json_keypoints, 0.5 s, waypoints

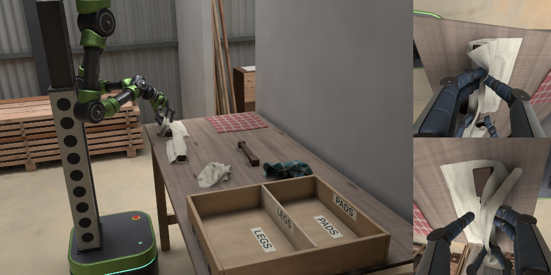R 368 -41 65, 26 9 -96, -96 6 -26, 26, tips 0 -22 146, 12 21 147, -12 21 147. L 371 77 54, 26 -11 -96, 97 -1 26, 0, tips 0 9 143, 12 -4 145, -12 -3 146. Base. Camera 104 -1969 685, 23 91 -35, 97 -26 -4
{"right": {"points": [336.6, -52.7, 180.5, 390.1, -42.9, 71.1, 345.8, -40.0, 59.3], "thumb": [0.0, -22.2, 145.7], "index": [11.5, 21.1, 146.8], "middle": [-11.5, 20.6, 146.9]}, "left": {"points": [340.1, 89.6, 169.0, 380.5, 76.4, 56.3, 361.2, 76.6, 51.2], "thumb": [0.0, 8.8, 143.2], "index": [11.5, -3.7, 145.0], "middle": [-11.5, -3.2, 145.5]}, "base": [0.0, 0.0, 0.000]}

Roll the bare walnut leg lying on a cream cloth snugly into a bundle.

{"right": {"points": [330.7, -78.4, 196.7, 381.2, -72.1, 85.7, 336.7, -69.6, 75.0], "thumb": [0.0, -22.0, 146.0], "index": [11.5, 20.6, 147.1], "middle": [-11.5, 20.7, 146.8]}, "left": {"points": [340.1, 89.6, 169.1, 380.5, 76.4, 56.4, 361.2, 76.6, 51.2], "thumb": [0.0, 5.6, 141.8], "index": [11.5, -1.1, 143.8], "middle": [-11.5, -0.1, 144.4]}, "base": [0.2, 0.0, 0.000]}
